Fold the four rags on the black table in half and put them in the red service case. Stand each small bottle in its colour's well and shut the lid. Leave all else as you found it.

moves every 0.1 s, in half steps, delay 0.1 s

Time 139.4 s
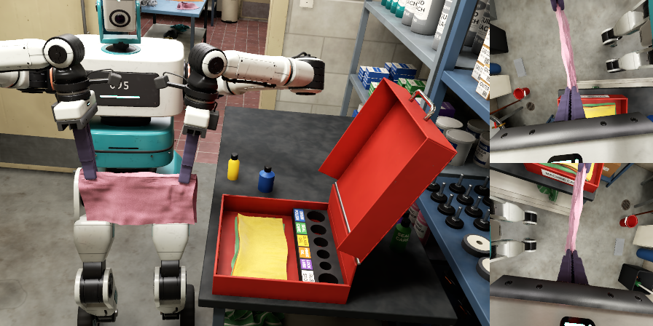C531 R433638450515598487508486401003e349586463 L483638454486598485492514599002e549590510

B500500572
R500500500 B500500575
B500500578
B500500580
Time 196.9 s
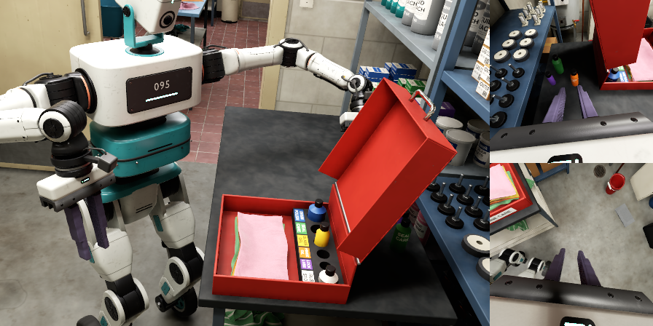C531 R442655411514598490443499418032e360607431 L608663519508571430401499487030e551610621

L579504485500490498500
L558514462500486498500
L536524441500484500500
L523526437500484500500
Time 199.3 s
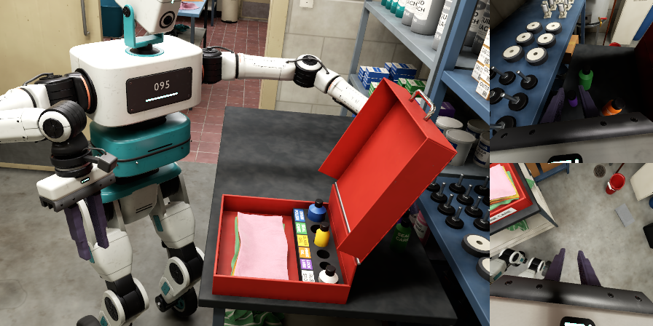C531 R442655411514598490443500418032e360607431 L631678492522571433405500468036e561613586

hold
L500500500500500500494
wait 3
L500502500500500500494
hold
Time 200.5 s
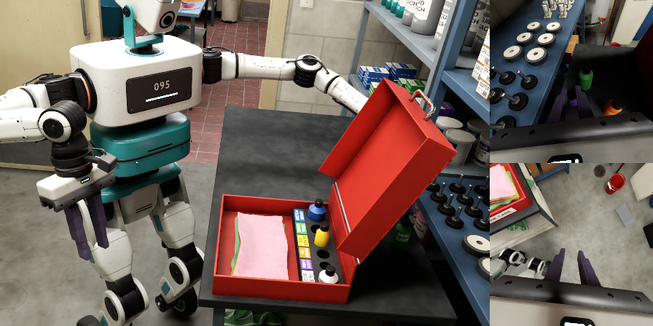C531 R442655411514598490443500418032e360607431 L631678492523571433405500468021e561613586

hold
L500490500
L500478504
L497472514500502500500
L497470528500506500500
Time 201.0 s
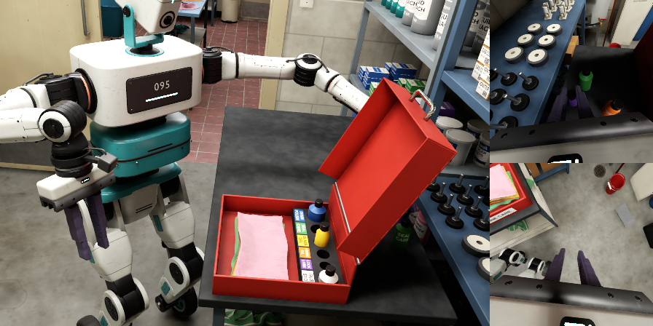C531 R442655411514598490443500418032e360607431 L631676492523571433405500468021e561612587

L492474546500512500500e492488542
L489478564500514500500e492492552
L489482572500514500500e490498556
L487484568500516500500
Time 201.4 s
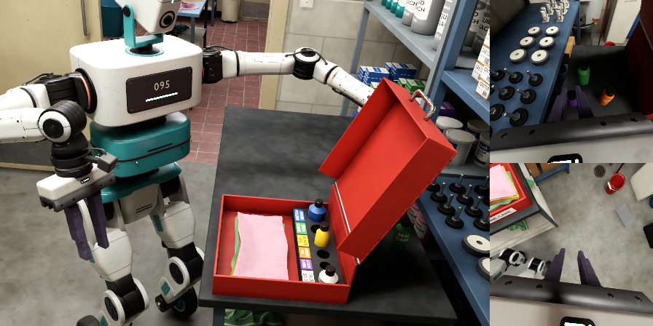C531 R442655411514598490443500418032e360607431 L629670502518571432403500475021e560610596

L478484557500514500500
L464486543500510502500
L447486524500508502500
L431490511
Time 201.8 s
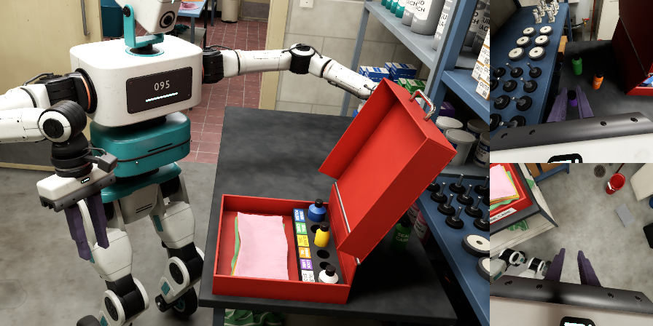C531 R442655411514598490443500418032e360607431 L624667515511571430401500484021e557610608

L426490505500504500500
L426490503500504500500
L426490503500504502500
L426490505500504502500
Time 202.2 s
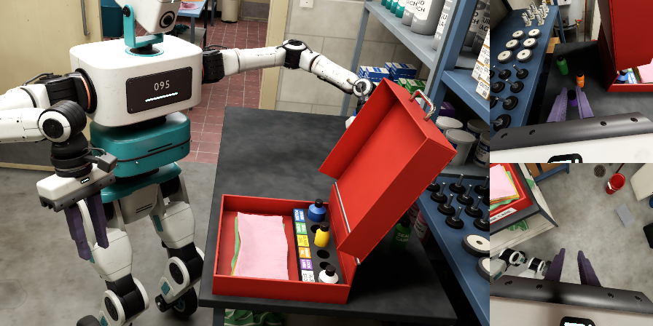C531 R442655411514598490443500418032e360607431 L608664516509571430401501487021e552610620

L426490505500504500500
L426490503500504500500
L426490503500504502500
L426490505500504502500
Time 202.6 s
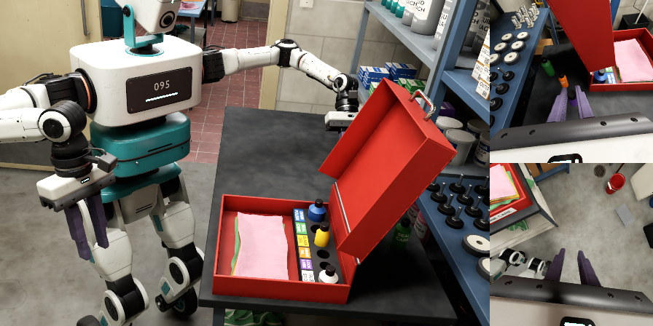C531 R442655411514598490443500418032e360607431 L592662517508571430401501490021e546613629

L426490505500504500500
L426490503500504500500
L428492497500504502500
L430494491500506502500
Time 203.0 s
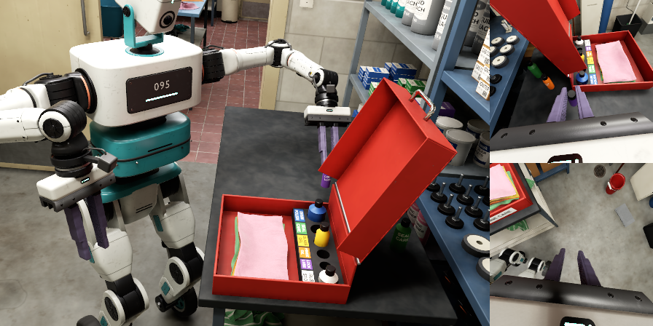C531 R442655411514598490443500418032e360607431 L575660518506571429400501492021e541616635

L431496479500506500500
L433500467500506500500
L440500459500506502500
L448500454
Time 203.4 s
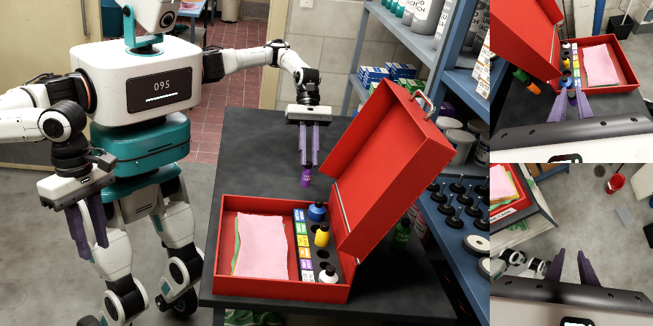C531 R442655411514598490443500418032e360607431 L560659514504571429400501496021e541615635

L464500444500498500500
L483500433500492500500e543468438
L493500428500488500500e543460428
L497498428498486500500
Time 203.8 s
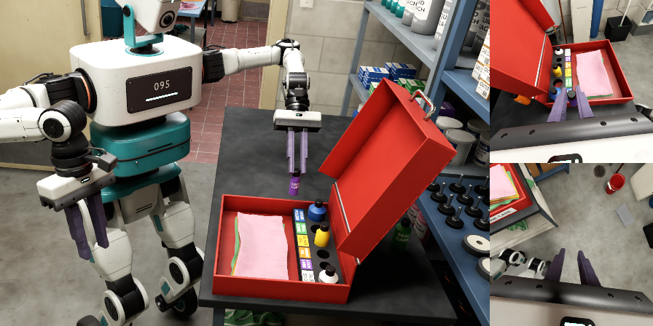C531 R442655411514598489443499418032e360606431 L552659502504571430400500494021e549611624

L499498432498484500500
L499500438500482500500
L498502446500478500500
L498500452500474500500
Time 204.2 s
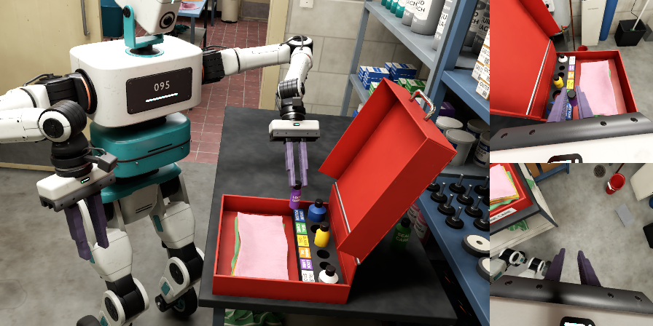C531 R442655411514598490443499418032e360607431 L551659486512571431402500483021e557603606

L498500456500474500500
L500500454498474500500
L502502454498474500500
L502502454500474500500
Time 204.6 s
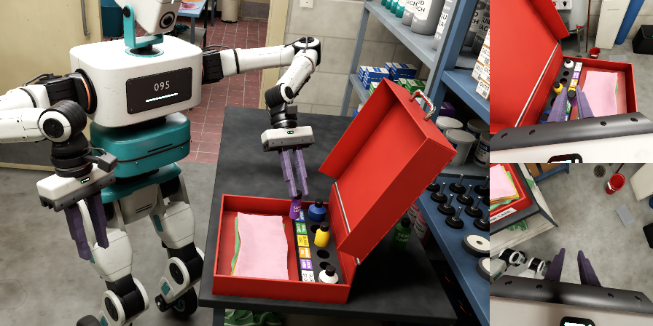C531 R442655411514598489443499418032e361607431 L551659476526571434407500464021e560600589

L504502452500474500500
L506502448500474500500
L508502448500474500500e485490417
L508502448500474500500e479490417
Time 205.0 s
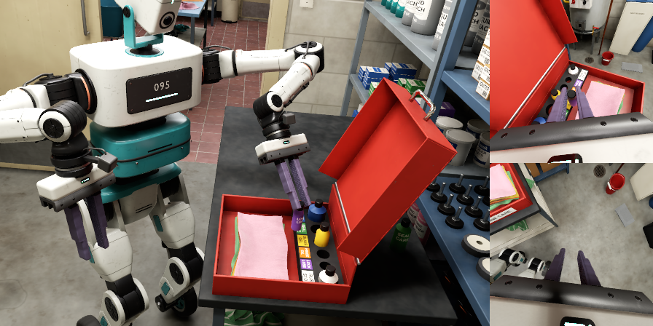C531 R442655411514598489443499418032e361607431 L552660465538571441416500446021e559599571

L508502448498476500500e475496421
L508502448498476500500
L512502452500474500500
L518504457500474500500
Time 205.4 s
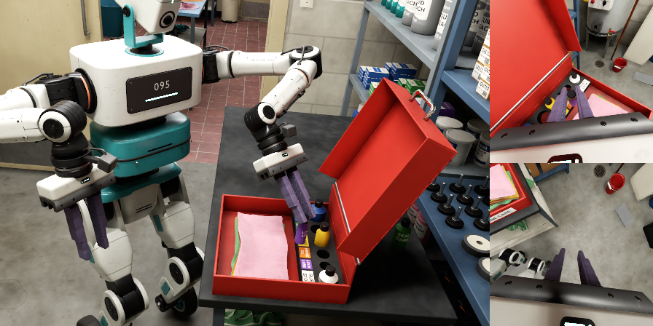C531 R442655411514598490443499418032e360607431 L554660453549571449428500430021e554597553

L537508470500478498500
L555510482498480498500
L558514492498482500500
L548518496500486500500
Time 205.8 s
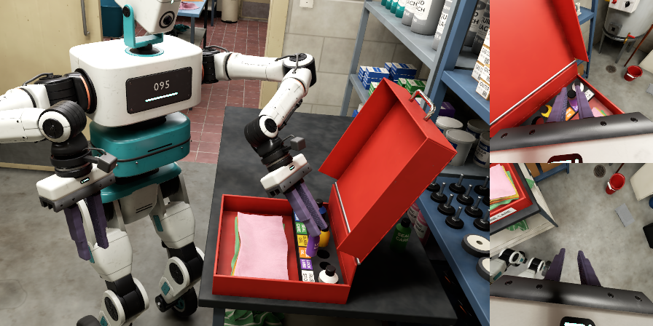C531 R442655411514598490443499418032e360607431 L562662446558571459442500418021e549600542

L532520497
L518518499500498500500
L508510500
L502504500
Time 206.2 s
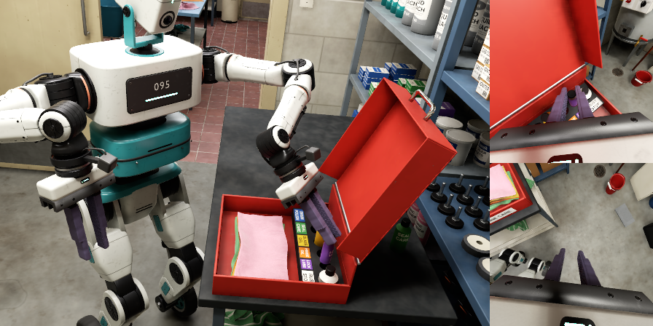C531 R442655411514598490443500418032e360607431 L569666445560571463448500415021e548603541

hold
hold
L500508500
L502514500
